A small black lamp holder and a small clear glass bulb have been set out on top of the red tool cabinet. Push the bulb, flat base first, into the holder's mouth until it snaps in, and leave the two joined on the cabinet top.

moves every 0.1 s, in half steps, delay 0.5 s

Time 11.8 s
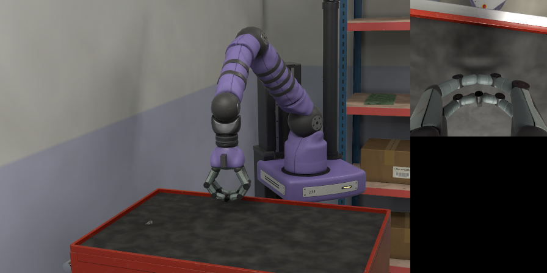C513 R510631644500600501596500473000t518491630i518505630m482514630r482487630e533535715

hold
R500498500489508498500
R503496499478520493500
R508496498472542485500
R510498495469564474500
R509498494473574467500
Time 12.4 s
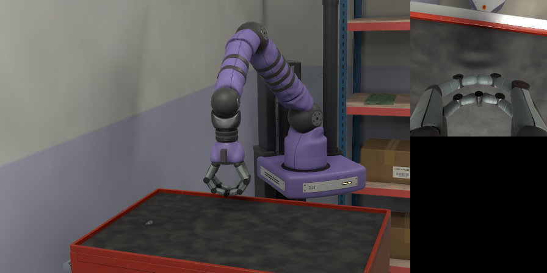C513 R510629644500600501596500473000t518492630i518505630m482514630r482487630e533531715

R507498493481578462500
R509496489487578457500
R507496488490576451500
R502494489495574447500
R501496491499574445500
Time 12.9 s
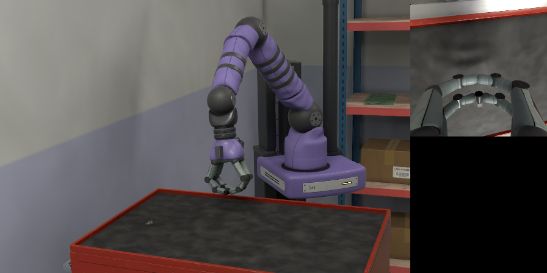C513 R511629642508598480583482447000t518492630i518505630m482514630r482487630e532527723

R499496490502572444500
R497496489503568443500
R494496491502566440500e466520521
R493498493501564437500
R490498494501560434500
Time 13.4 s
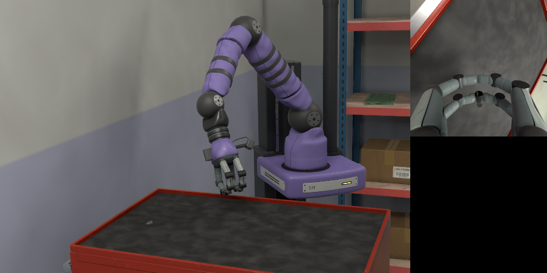C513 R514627639524587457513453413000t518492630i518505630m482514630r482487630e529528729

R490502494496556434500
R490506496484546446500
R493510503472536459500
R495514504463532472500
R495514504463530484500e407632607
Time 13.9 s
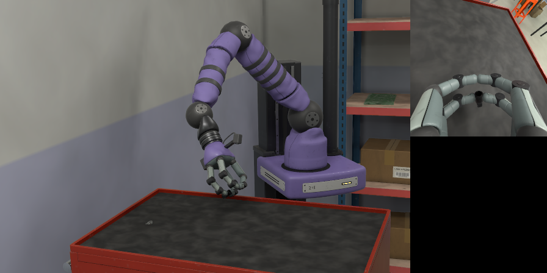C513 R513626636534571439435471430000t518492630i518505630m482514630r482487630e521532734

R499512506466528491500e431626589
R501514506469524493500e460590546
R499516502477520495500e481548507
R497514501487516499500t500501500e490524496
R497510501493508500500e494512494
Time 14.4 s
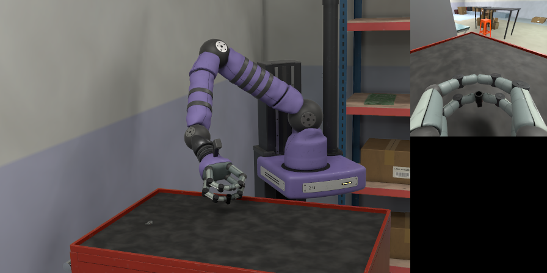C513 R511627634532541414406500465000t518492630i518505630m482514630r482487630e503549751

R500506500e498506496
Re499502497
R500500500
hold
hold
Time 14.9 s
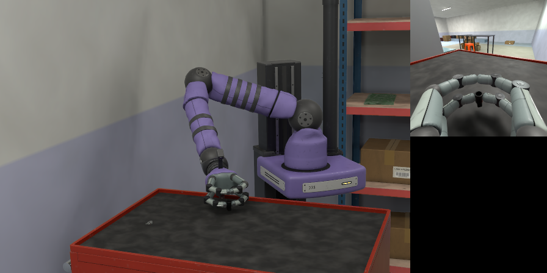C513 R510630635514517402401500486000t518492630i518505630m482514630r482487630e492569762

R500504500
R500510500
R500510500
R500506500
R500504500
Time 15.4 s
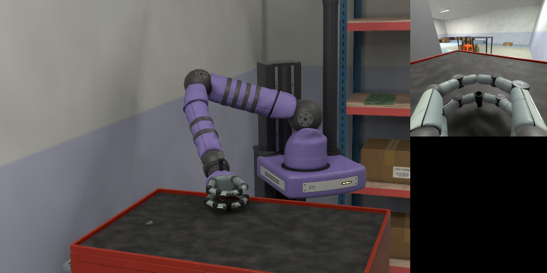C513 R510631635513516402401500486000t518492630i518505630m482514630r482487630e492570761

hold
Rt500498500i500502500m500500499r500500499
Rt500492500i500510500m500504500r500495500
Rt500488502i500515501m500507501r500493501
Rt500490501i500513501r500493501
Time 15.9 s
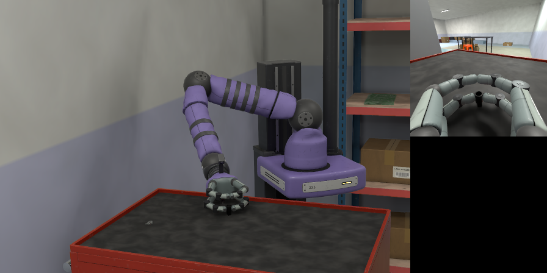C513 R510633635513516402401500486000t518492630i518505630m482514630r482487630e491572761

Rt500495500r500496501
Rm500502500
hold
hold
hold
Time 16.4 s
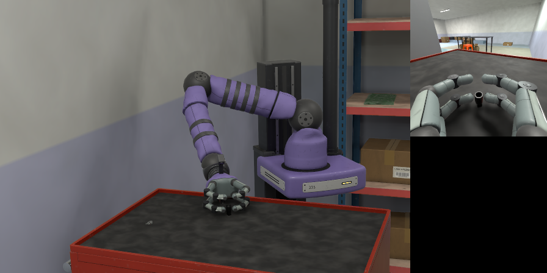C513 R510634635513516402401500486018t518482631i518516630m482518630r482482630e491572761

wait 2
R500492500
R500484500
R502476501e506484509
R499472502502500501500t500504500i500497500m500497500r500503500e509476508
R489472498510500511500t500503499i500497499m500497499r500503499e518456497
R482474491517496525500t500507497i500491496m500491496r500509496
R474478489527488540500t500500499i500498499m500498499r500502499
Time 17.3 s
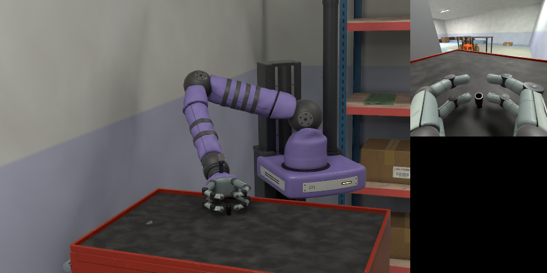C513 R510632635513516402401500486026t518479631i518520631m482521631r482479631e491571761

R466482486533482553500t500503499i500494498m500494498r500506498e539426475
R461490487532480555500t500498501i500501501m500501501r500499501e555410445
R465496488527478552500t500499501i500503502m500502502r500498502e571402420
R469498490523474550500e577416414
R465500492527464555500r500498501e578434409
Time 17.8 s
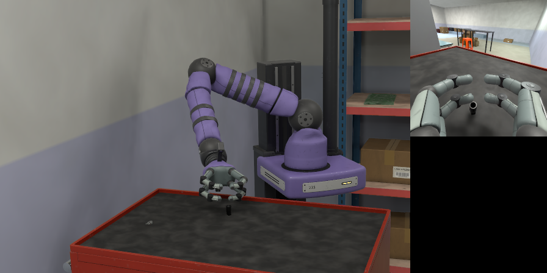C513 R507626634513527405402488483014t518484629i518515629m482515629r482485629e496561761

R458502492530456561500e573452406
R455504493532448562500e558474414
R453508496534444559500
R450512497534440554500
R450512497533436549500
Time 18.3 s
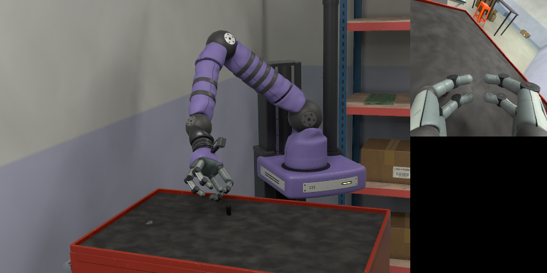C513 R497625631511557419425451456018t518483630i518517630m482516630r482484630e511538745

R446514499534432544500
R443516500537432539500
R442518499539434532500
R441518496541436525500
R444520496538446519500
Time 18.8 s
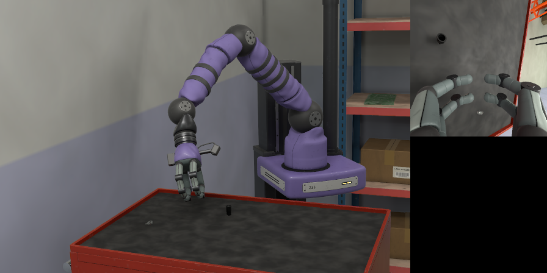C513 R484628631509584446491447416018t518483630i518517631m482516630r482483630e524533723

R449520494533458511500
R463518496525472506500
R478516498516484505500
R490510501
R496506500502498501500
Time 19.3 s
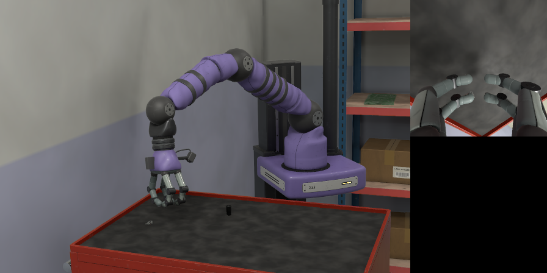C513 R468632632503599484557485419018t518483630i518517631m482516630r482483630e520550705

hold
hold
hold
hold
R499508497
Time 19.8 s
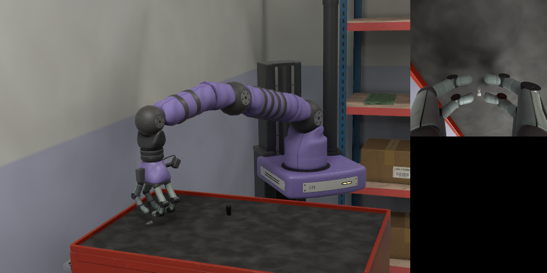C513 R461637632500600501572500430018t518483630i518517631m482516630r482483630e517572693

R499516497498498499500
R501524498
R500524500
R500516500
R500508500
hold
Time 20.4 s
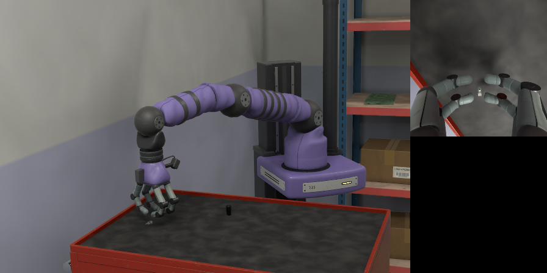C513 R461638631500600501572500430018t518483630i518517631m482516630r482483630e517574692

Rm500501500
hold
hold
hold
Rt500505500i500495500m500496500r500504500
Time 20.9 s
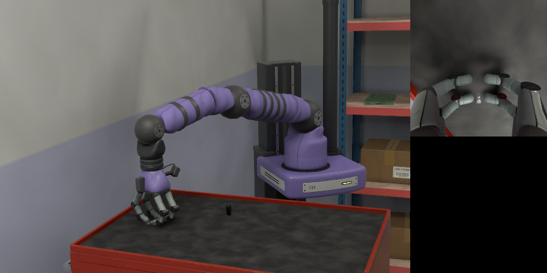C513 R461642631501600500572500431018t518483630i518517631m482516630r482483630e516575692

hold
Rt500504500i500495500m500495500r500504500
Rt500503500i500495500m500496500r500504500
Rt500503500i500495500m500496500r500504500
Rt500503500i500495500m500496500r500504500
Rt500503500i500495500m500500501r500500501
Rt500504500i500496500m500501500
Rt500504500r500499500
Rt500502500i500499500m500499500r500501500
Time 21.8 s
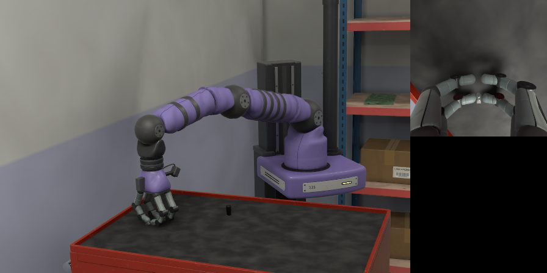C513 R461643631501600500572500431007t518488630i518511630m482512630r482488630e516575692

R500498500t500500499i500496498m500496499r500504499
R500492500t500502497i500494496m500494497r500506497
R500484500t500502498
R500478500t500503498i500495497m500494497r500505497
R500480500
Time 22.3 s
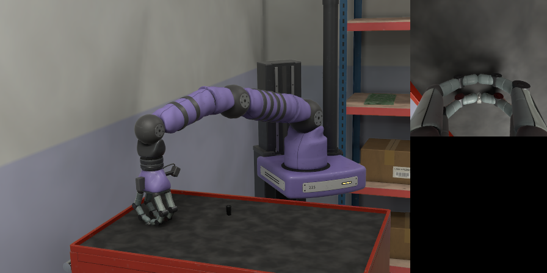C513 R461642631501600500572500431000t518493631i518506631m482512630r482489630e516575692

R500486500
hold
R500498500
Rt500501500i500497499m500497499r500503499
hold
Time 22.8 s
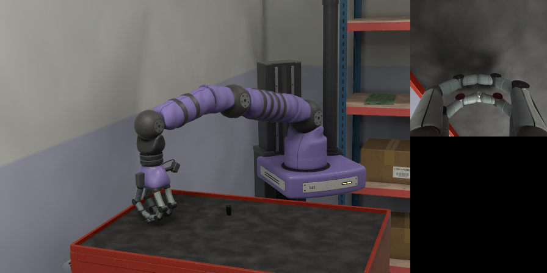C513 R461639631501600500572500431000t518493630i518505630m482510630r482491630e517574692

Ri500498499
Rt500501499
R503498499500500504500
R511494502497498512500
R522488507496494521500
R533484511499486532500
R541486514502474542500
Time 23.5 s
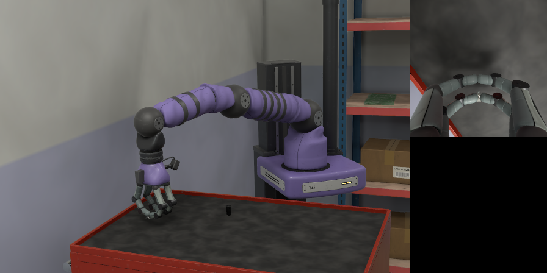C513 R461638631501600500573500431000t518492630i518505630m482510631r482491630e517575692

R547486515510460544500
R548486518521450546500
R546488517533442546500
R544486516541436544500
R543484515548436540500
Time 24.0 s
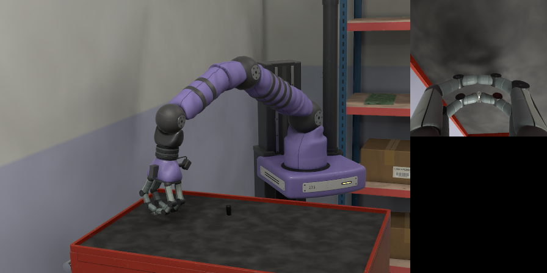C513 R466635632481598498577514437000t518492630i518505630m482510631r482491630e525555696

R540484511554438538500
R540484508558440539500
R541484506561440538500
R542486505564444537500
R543486503564446537500
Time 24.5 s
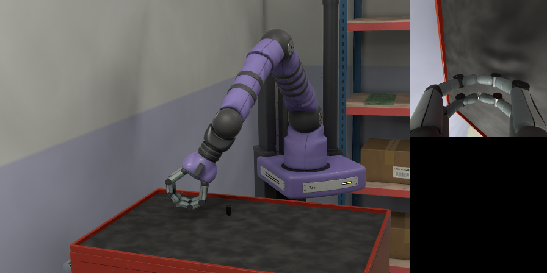C513 R477631636442582501581557492000t518492630i518505630m482510631r482491630e549536695

R545488500565448540500
R548490502562450544500
R551494501559452546500
R551498501553454547500e552522481
R548502502542460545500
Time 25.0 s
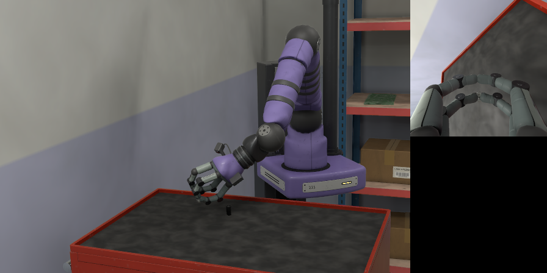C513 R488626638417556500542562566000t518492630i518505630m482510631r482491630e567534691

R543504503533466542500
R534506502522474533500
R520506503511484521500
R510506504504492509500
R506504501
